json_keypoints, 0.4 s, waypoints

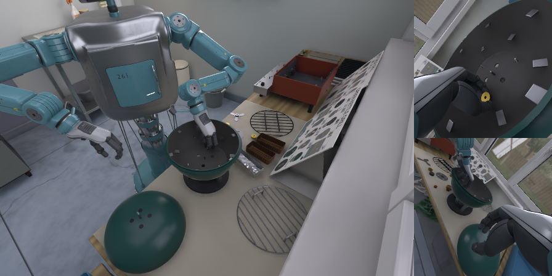R 480 -139 1002, 6 8 -99, 54 84 10, 33, tips 15 23 124, 23 71 125, 7 71 125. L 467 198 900, -6 3 -100, -96 -29 5, 18, tips 16 -31 123, 24 -64 125, 6 -64 124. Base. Camera 1033 8 1492, -69 23 -68, 37 93 -5
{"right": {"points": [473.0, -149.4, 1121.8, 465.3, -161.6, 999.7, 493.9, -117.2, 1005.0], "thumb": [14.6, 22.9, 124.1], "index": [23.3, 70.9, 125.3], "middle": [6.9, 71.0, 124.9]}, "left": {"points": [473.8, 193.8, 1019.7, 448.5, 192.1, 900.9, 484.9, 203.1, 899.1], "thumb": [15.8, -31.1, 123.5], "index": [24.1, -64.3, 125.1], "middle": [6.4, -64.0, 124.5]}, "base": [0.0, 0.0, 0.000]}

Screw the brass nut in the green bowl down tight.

{"right": {"points": [472.8, -148.5, 1121.4, 465.6, -161.1, 999.4, 494.0, -116.9, 1004.6], "thumb": [14.7, 22.8, 124.1], "index": [23.3, 71.2, 125.3], "middle": [6.9, 71.1, 124.8]}, "left": {"points": [470.9, 194.9, 1019.6, 453.0, 204.9, 900.8, 472.9, 193.3, 899.1], "thumb": [16.4, -45.9, 119.3], "index": [22.2, -54.4, 122.1], "middle": [5.7, -56.0, 121.5]}, "base": [0.3, -0.1, 0.000]}
